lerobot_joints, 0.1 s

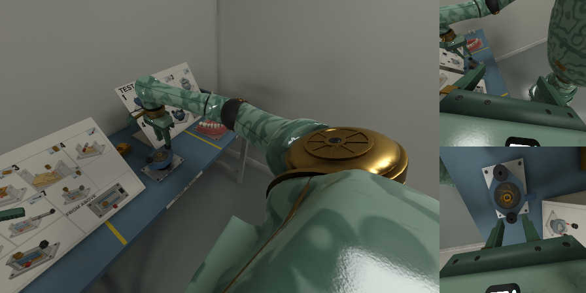R joints 70 40 -55 68 107 -121 151, 571 -346 117, 1 0 -100, 100 2 1, 38. L joints 55 37 -38 111 -95 95 -98, 382 53 279, -29 -84 -46, -81 47 -35, 110. Torso joints 371. Base. Camera 102 -67 552, 42 -59 -69, -82 -58 0
{"right_j1.pos": 69.8, "right_j2.pos": 39.8, "right_j3.pos": -55.1, "right_j4.pos": 68.4, "right_j5.pos": 106.7, "right_j6.pos": -121.3, "right_j7.pos": 151.4, "right_grip.pos": 34, "left_j1.pos": 54.5, "left_j2.pos": 36.5, "left_j3.pos": -38.3, "left_j4.pos": 111.3, "left_j5.pos": -95.4, "left_j6.pos": 95.2, "left_j7.pos": -98.3, "left_grip.pos": 100, "t1.pos": 370.9, "forward.pos": 0.0, "left.pos": 0.0, "turn_left.pos": 0.0}

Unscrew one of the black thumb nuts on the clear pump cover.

{"right_j1.pos": 67.2, "right_j2.pos": 40.1, "right_j3.pos": -54.6, "right_j4.pos": 68.1, "right_j5.pos": 103.8, "right_j6.pos": -118.0, "right_j7.pos": 148.6, "right_grip.pos": 34, "left_j1.pos": 54.5, "left_j2.pos": 36.5, "left_j3.pos": -38.3, "left_j4.pos": 111.3, "left_j5.pos": -95.4, "left_j6.pos": 95.3, "left_j7.pos": -98.3, "left_grip.pos": 100, "t1.pos": 370.8, "forward.pos": 0.0, "left.pos": 0.1, "turn_left.pos": 0.0}
